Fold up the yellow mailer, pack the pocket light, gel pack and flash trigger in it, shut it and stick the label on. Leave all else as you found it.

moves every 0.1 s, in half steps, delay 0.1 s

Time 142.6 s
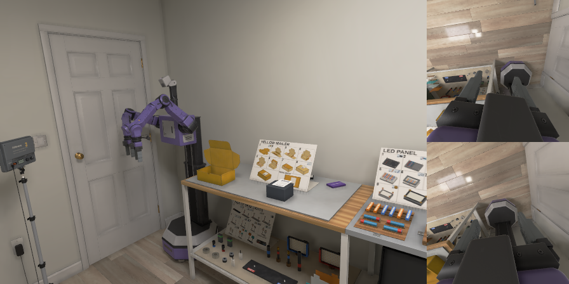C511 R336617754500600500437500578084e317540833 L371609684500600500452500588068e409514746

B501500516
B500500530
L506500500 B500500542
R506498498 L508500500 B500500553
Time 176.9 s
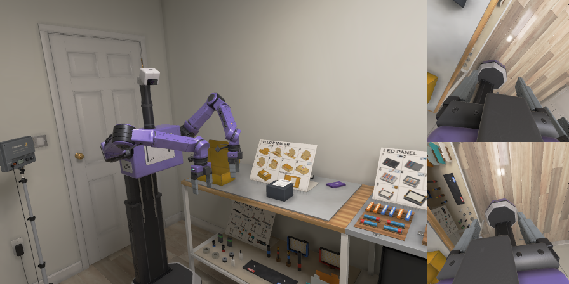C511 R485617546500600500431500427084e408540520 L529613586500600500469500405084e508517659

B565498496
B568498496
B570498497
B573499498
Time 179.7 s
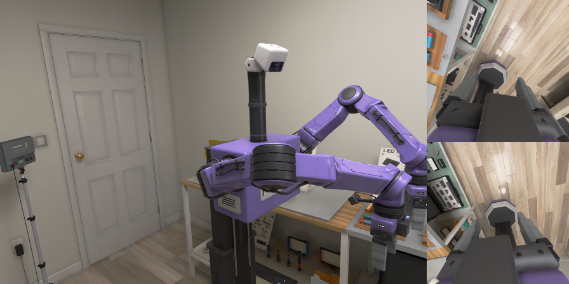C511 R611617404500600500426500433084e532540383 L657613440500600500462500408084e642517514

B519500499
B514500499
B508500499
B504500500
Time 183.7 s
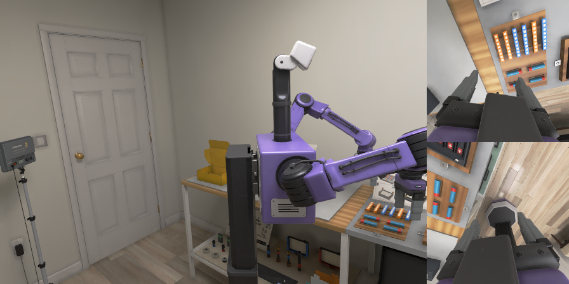C511 R668617463500600500487500401084e623540396 L683624557506600503534501406084e616524585

L514544648504496494500e472546559
L514544648e474552557
L514544648504498496500e478552549
L514542646e482556545
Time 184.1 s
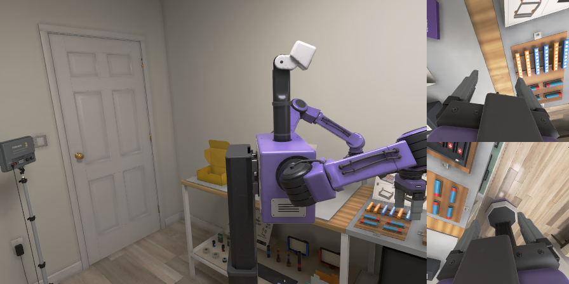C511 R668617464500600500487500401084e623540396 L686631583509600504536501407084e611533597

L512542646502498498500e486560541
L512542646e491562534
L512542646500496500500e499564528
L512542646e509566520
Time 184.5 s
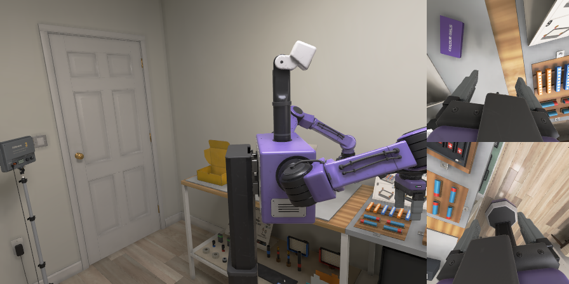C511 R668617463500600500487500401084e623540396 L688637603509599504536501407084e610540602

L514542646
L514542646500498500500
L511540638498498500500
L510528600
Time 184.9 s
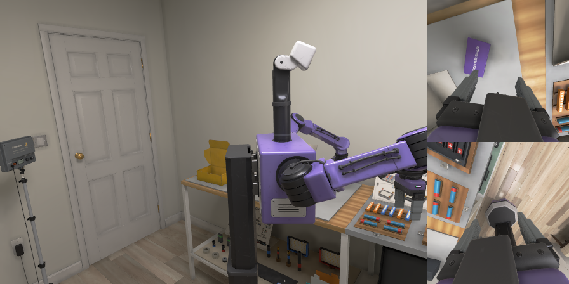C511 R668617464500600500487500401084e623540396 L690644626508600504537500407084e612551604

L506516556
hold
hold
hold
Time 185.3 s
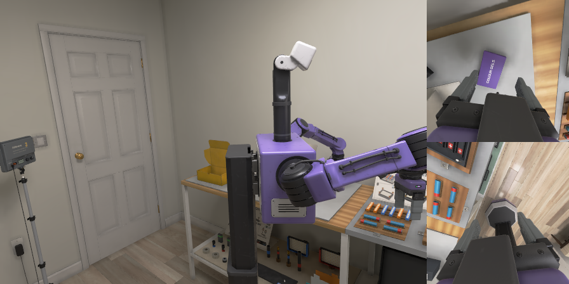C511 R668617464500600500487500401084e623540396 L691647636508600503538500407084e617557602

hold
L501530520502506498500
L501558536502510498500
L500572540502510498500
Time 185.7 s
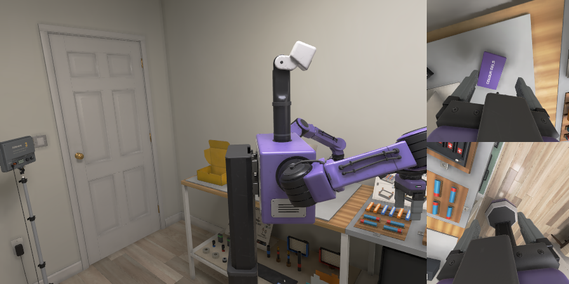C511 R668617463500600500487500401084e623540396 L691649637509600503537500407084e617558602

L499566530
L499548516
L498532506
hold
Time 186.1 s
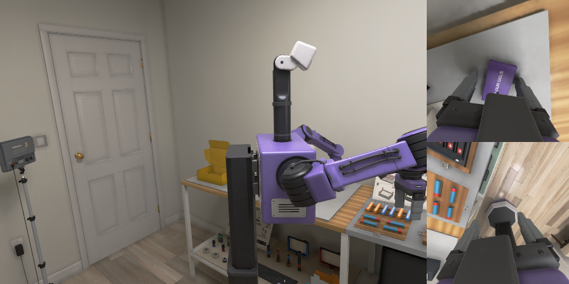C511 R668617464500600500487500401084e623540396 L691659641509600503533500406084e621566600

hold
hold
L500508500500502500460
hold
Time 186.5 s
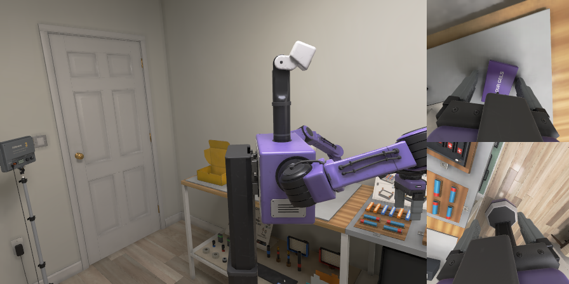C511 R668617463500600500487500401084e623540396 L691659641510599504533500406084e622568599

hold
hold
hold
hold
L498484500
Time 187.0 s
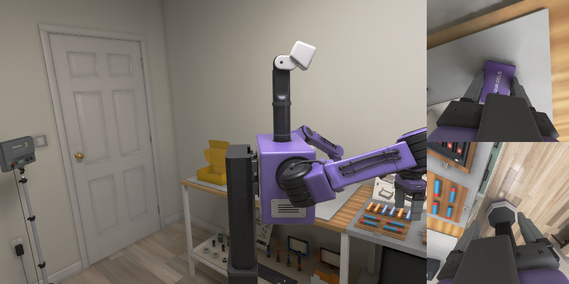C511 R668617463500600500487500401084e623540396 L691659641510599503533500405057e622568599

L496462490
L492446452498500502500
L484440407496500502500e443426532
L479444373
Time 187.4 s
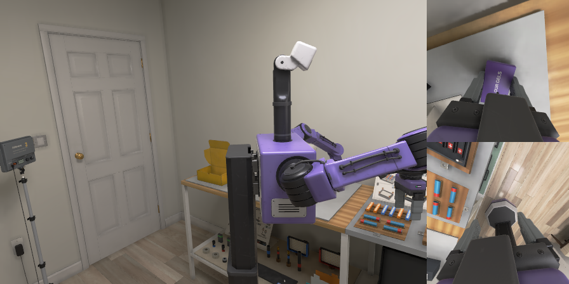C511 R668617464500600500487500401084e623540396 L691656640510599503533500405057e619563601

L478448357496502500500
L480452353496504500500
L480454355498504500500
L478454355500504500500e476442495
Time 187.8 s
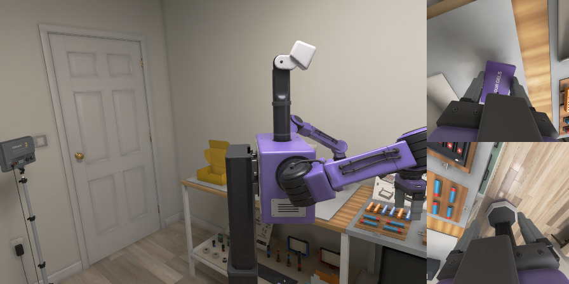C511 R668617463500600500487500401084e623540396 L688647619510599502532499405057e610552605

L478452355500504500500e487442486
L478452355500506500500e497440478
L480452355502506502500e509436468
L480454355502506502500
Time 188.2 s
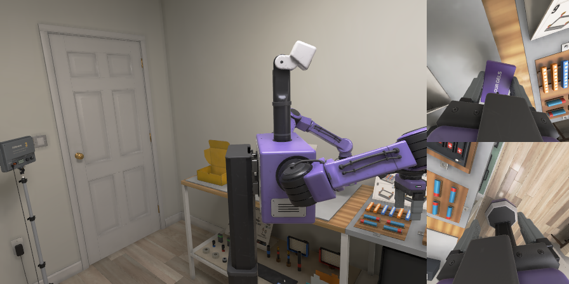C511 R668617464500600500487500401084e623540396 L685640597511599502530499405057e607542604

L480454355502506502500
L478456355500508504500e526442449
L478456355498510506500e530448445
L478458353498510508500e532456443
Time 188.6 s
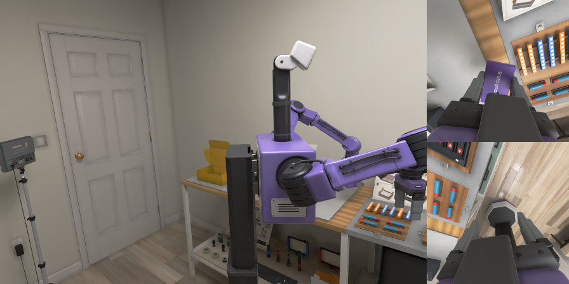C511 R668617464500600500487500401084e623540396 L682633574510599503526500404057e610532597

L478458353498512508500e535458437
L478460353498512510500e537462434
L478460351496512510500e537466430
L478460351496514512500e539472428
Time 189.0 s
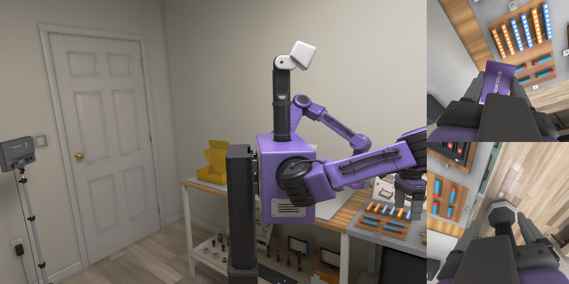C511 R668617464500600500487500401084e623540396 L678626551507600502521501402057e615524587

L478462359496514510500e537478428
L484472395496510508500
hold
hold
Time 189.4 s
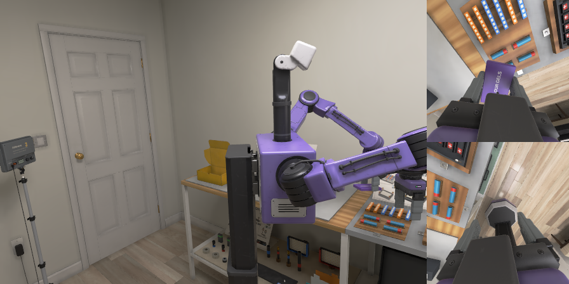C511 R668617463500600500487500401084e623540396 L675620530501600501514501401057e621520576

hold
hold
hold
B500500502
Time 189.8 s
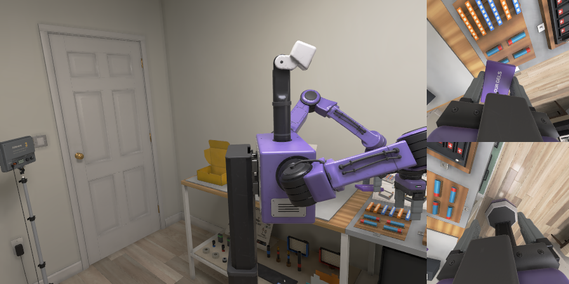C511 R668617464500600500487500401084e623540396 L674620527500600500513500401057e622520575

B500500507
B501500516
B501500526
R500500504 B501500535
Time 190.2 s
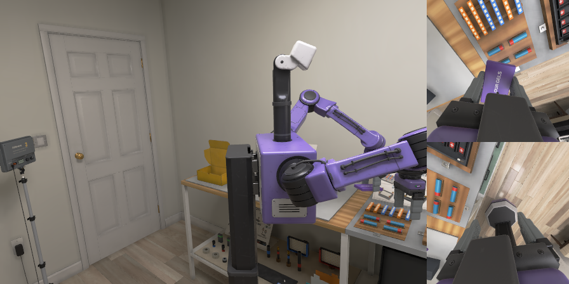C511 R668617465500600500489500401084e624540398 L674619529500600500515500401057e620520576

B501500542
L498500502 B502500549
B502500557
R500500502 L498500502 B502500564
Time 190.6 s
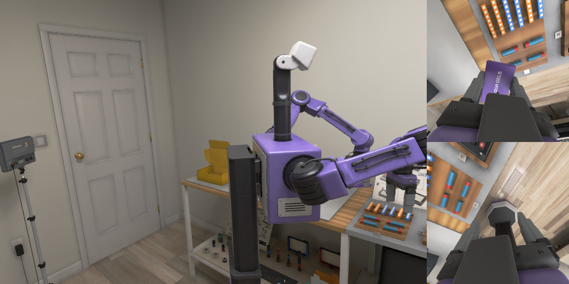C511 R670617479500600500500500400084e634540407 L668620542500600500526500403057e610520583

B502500570
B502500575
B503500579
B503500583
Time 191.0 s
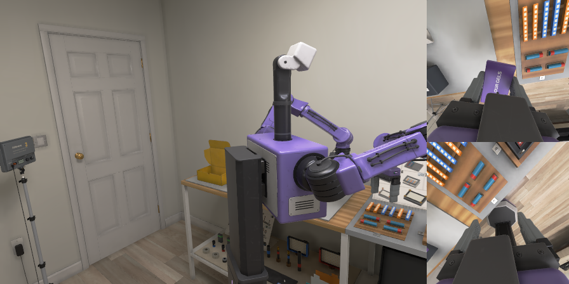C511 R670617502500600500519500402084e648540424 L656620564500600500544500410057e590520593

L498498500 B503500585
B503500588
R498498500 B503500589
B503500589
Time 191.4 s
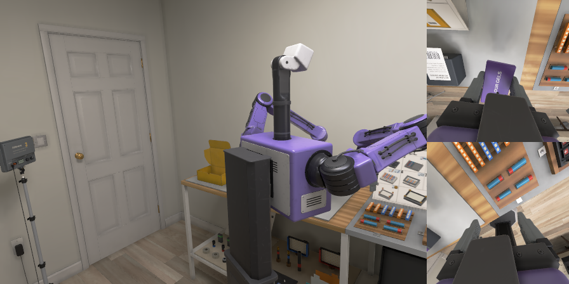C511 R663617530500600500542500409084e661540449 L635620587500600500564500423057e564520599

B503500588
B503500586
B503500584
B502500580
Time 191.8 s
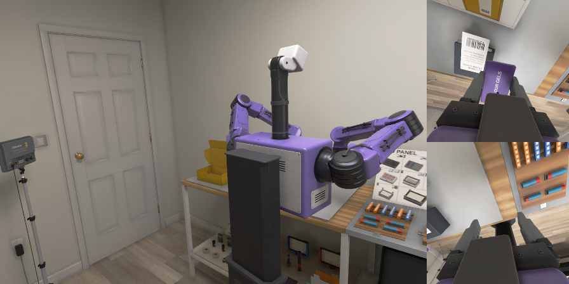C511 R649617557500600500563500423084e667540478 L608620605500600500581500441057e536520599

B502500576
B502500571
B503500565
L502500500 B502500558
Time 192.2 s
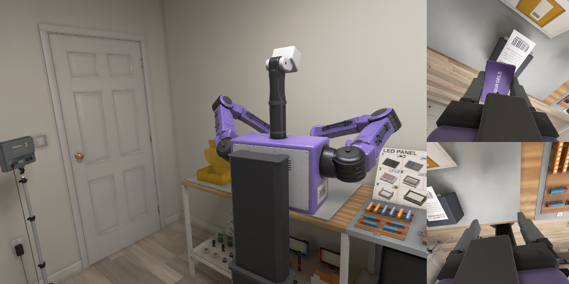C511 R632617576500600500578500438084e667540503 L581620614500600500592500460057e513520593

B502500550
R502500498 B502500543
L502498498 B502500535
B501500527
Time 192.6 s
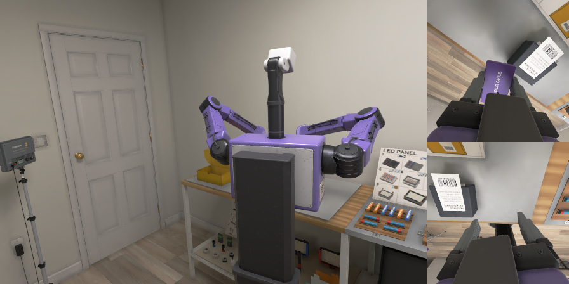C511 R618617587500600500587500450084e663540520 L562620617500600500597500474057e498520586

R502500498 B500500518
R504500498 L504500498 B500500509
B501500505
B502500511
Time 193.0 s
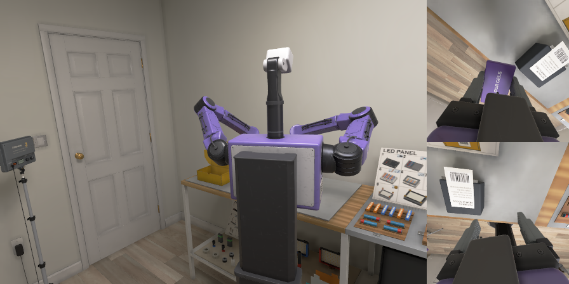C511 R612617591500600500590500456084e661540526 L555620618500600500598500480057e492520583

B502500522
L498500502 B503500535
R494500500 B505500545
R494498500 B506500555
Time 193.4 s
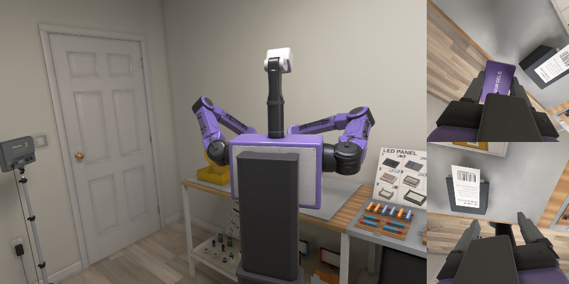C511 R608617595500600500592500460084e660540533 L549620618500600500599500485057e488520580

L496500500 B507500563
R498500500 B508501571
R498500500 B509501577
B509501582
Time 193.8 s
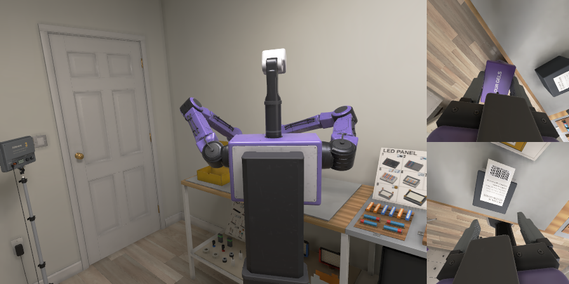C511 R589617604500600500597500477084e651540553 L527620617500600500600500502057e474520570

B509501584
B509501586
B509501585
B509501584
